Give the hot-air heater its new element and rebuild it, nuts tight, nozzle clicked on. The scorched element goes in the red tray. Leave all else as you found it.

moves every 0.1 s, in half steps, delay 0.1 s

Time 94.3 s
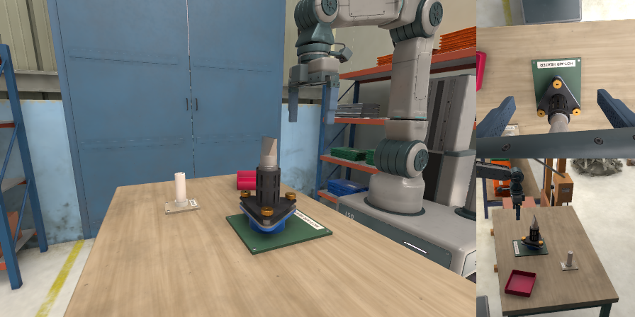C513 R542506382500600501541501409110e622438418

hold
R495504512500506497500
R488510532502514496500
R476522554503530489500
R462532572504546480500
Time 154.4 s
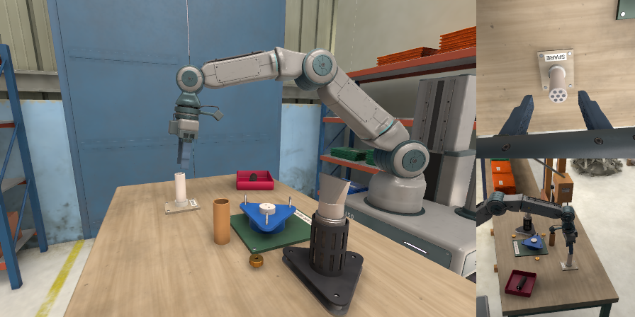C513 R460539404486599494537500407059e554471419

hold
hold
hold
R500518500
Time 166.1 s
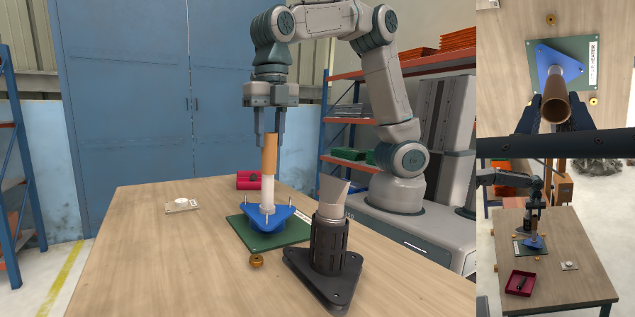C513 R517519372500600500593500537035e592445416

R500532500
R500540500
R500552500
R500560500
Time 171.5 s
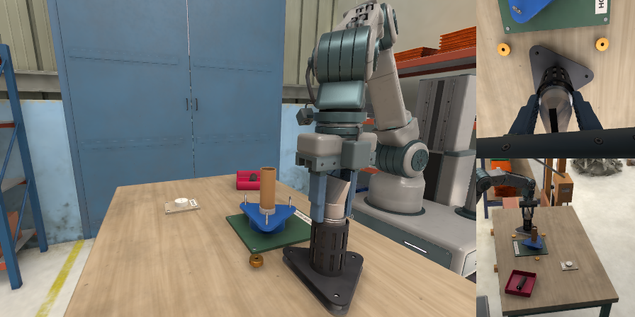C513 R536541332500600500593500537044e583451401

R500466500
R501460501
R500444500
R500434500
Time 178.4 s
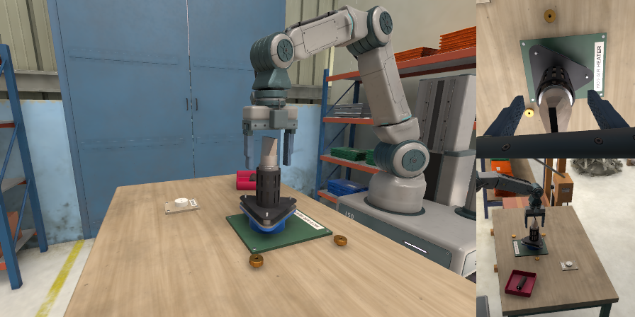C513 R518530372500600500593500537084e589446417

R514504429503502500500
R508518413510506502466
R490546417526514509500
R471566432542520514500
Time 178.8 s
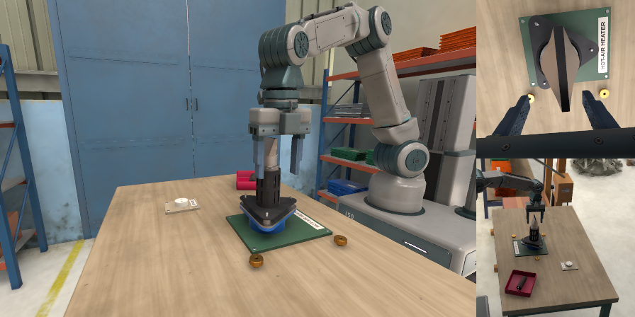C513 R520532357499600506594499534055e585448411

R462574443549524515500
R460572450550524514500
R463574455543522509500
R467576460535516506500
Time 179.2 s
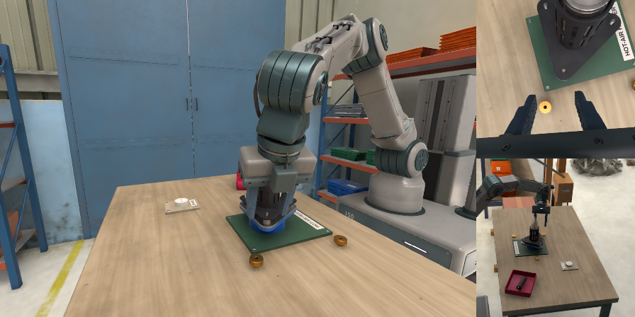C513 R512547345493591540598499518050e571463389

R477564475520508504500
R491544487
R496520498
hold
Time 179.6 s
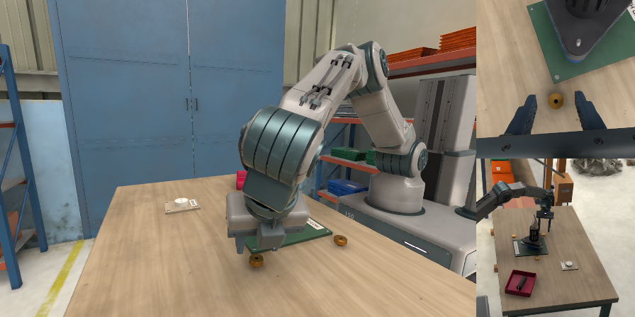C513 R508559340494586551599499512050e563479374

R500500500
hold
hold
R500502500
R501512501
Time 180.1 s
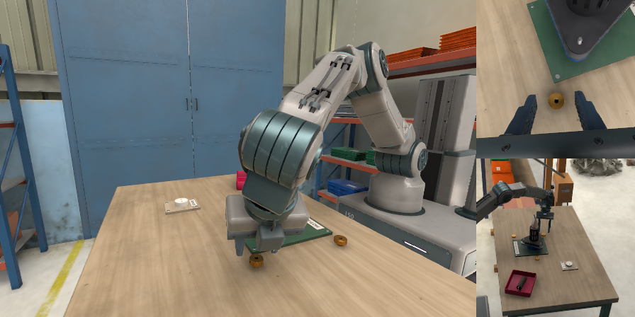C513 R508560340494586551599500512050e563479374

R501522501
R500524500
R500522500
R500514500
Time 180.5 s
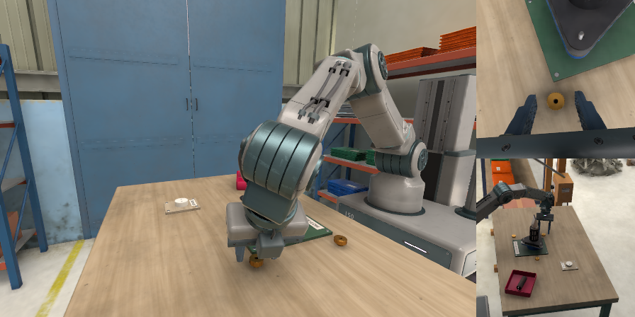C513 R508563340494586551599500512050e563480374

hold
hold
R500500500500502500467
hold
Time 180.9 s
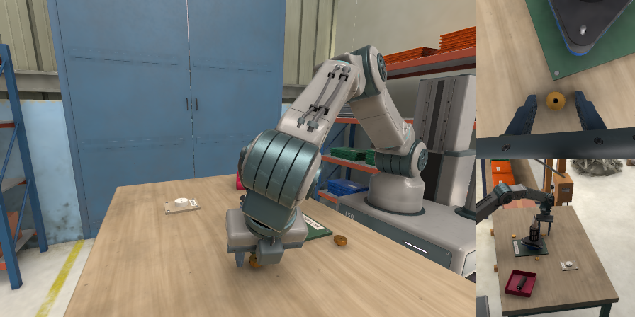C513 R508565340494586551599500512050e562481374

R500500500500500500500
hold
hold
hold
R501484501500498500500
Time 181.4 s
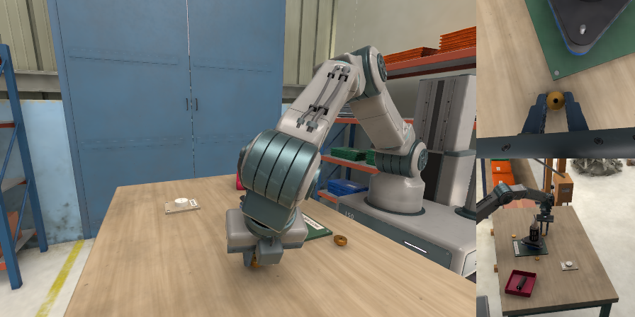C513 R508565340494586551599500512023e562481374

R500464503500496500500
R502440509500492500500
R506426519500488500500
R516424539500486500500
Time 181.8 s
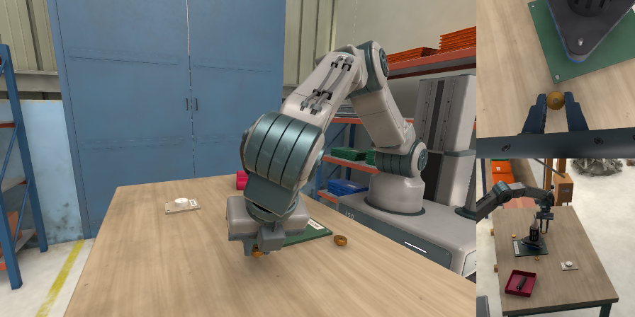C513 R508557341492586551599499516023e566474377

R522434558500486500500
R523458565
R522482561
R516502542
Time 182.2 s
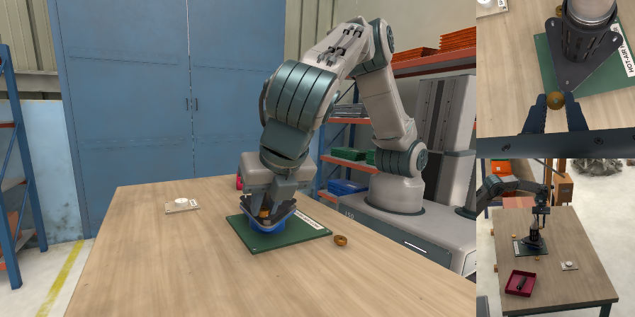C513 R512545351488586550597500524023e572464385

R510510523
R504510510
hold
hold
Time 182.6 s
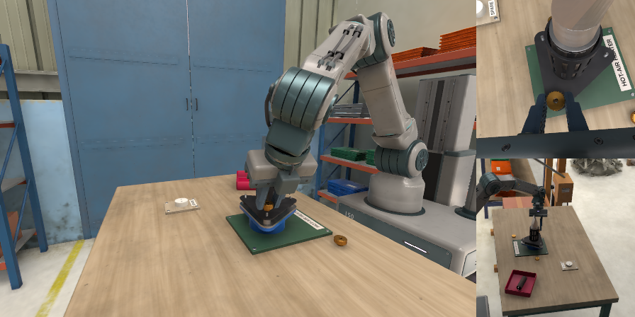C513 R515546357488586550597500524023e574460389

hold
R500502500
R500504500500502500500
R500506500500514500500
R500508500500526500500
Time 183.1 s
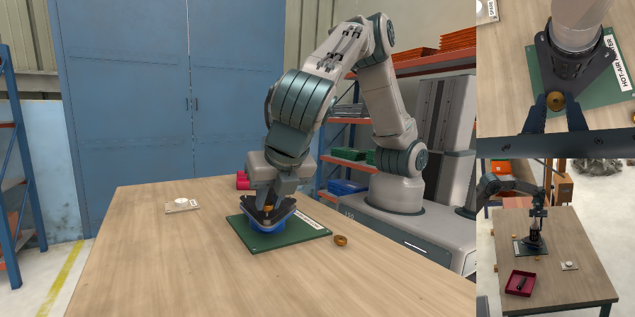C513 R515547357488586550597500523023e574460389

R500510500500532500500
R503508500500530500500
R501506501500518500500
R500502500500508500510
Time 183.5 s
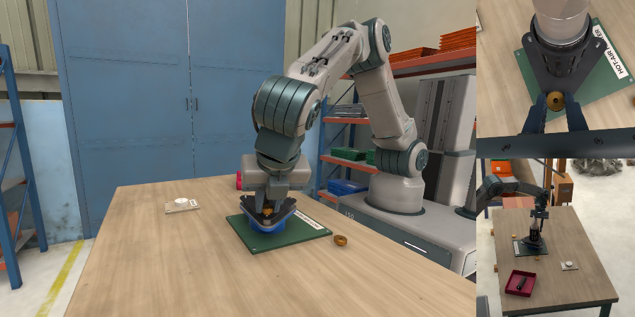C513 R515549357499586551600500503023e571464387

R500502500500502500506
R501500501500498500500
R507500502500490500500
R511502503500482500500
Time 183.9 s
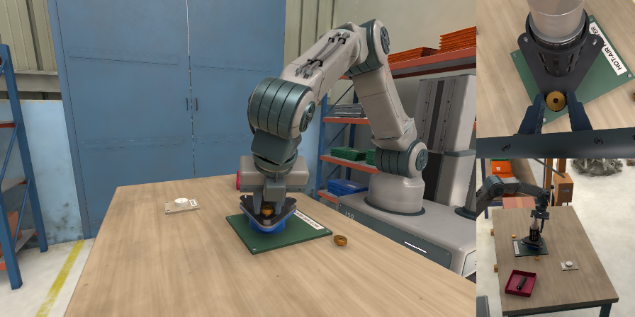C513 R515549357501586551600499500029e570464387

R506502516500478500500
R501502528500480500500
R489502521
R482502498
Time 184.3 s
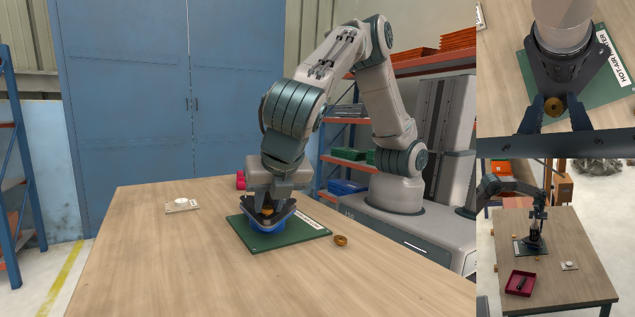C513 R515549360493586551599500514030e573461389

R487502461e480524483
R503500441500498500500
R512500457
R520500493
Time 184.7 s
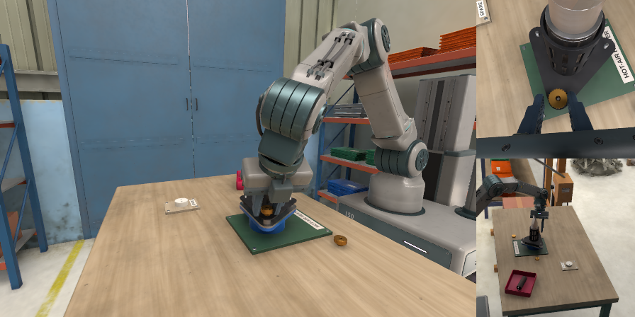C513 R514550355493586551599499515030e571464386

R515498538
R497498559
R486498547
R481498509
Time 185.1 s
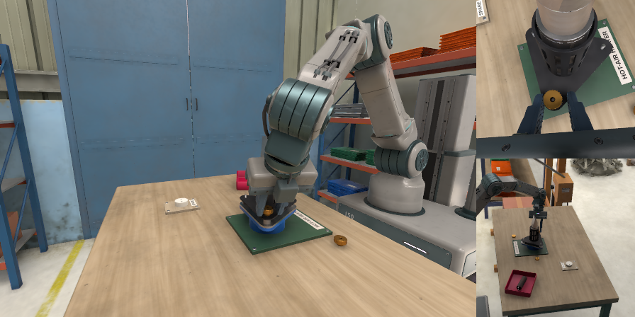C513 R515550359491586550599500516030e573461389

R488498463
R502500442
R514500455
R519500491
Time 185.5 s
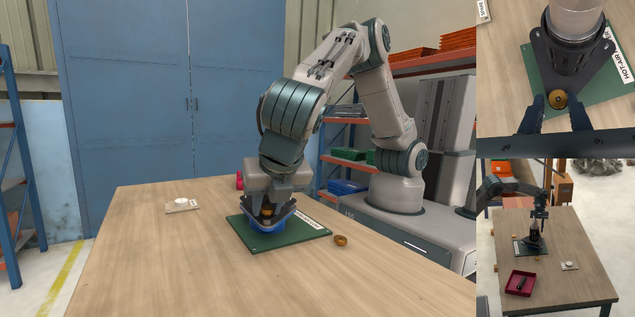C513 R514549355493586551599499516030e571464386

R512498537
R495498561
R486498547
R481498509
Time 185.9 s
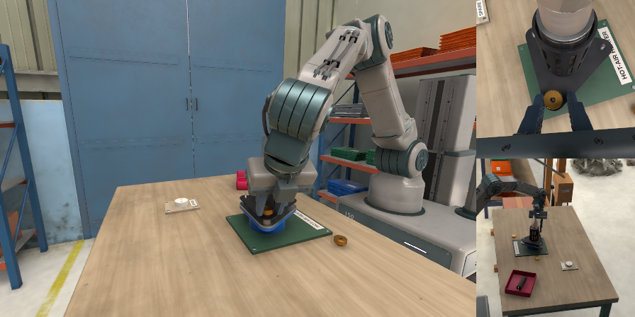C513 R515550359492586550599500516030e573461389

R488500463
R503502441
R514500455
R520500493
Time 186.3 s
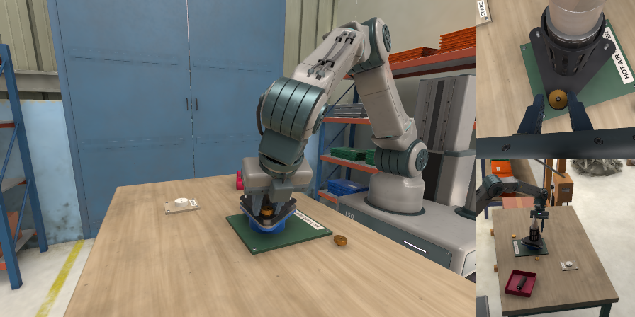C513 R514549355493586551599499515029e571464386

R513500539
R495500561
R486500547
R481498509
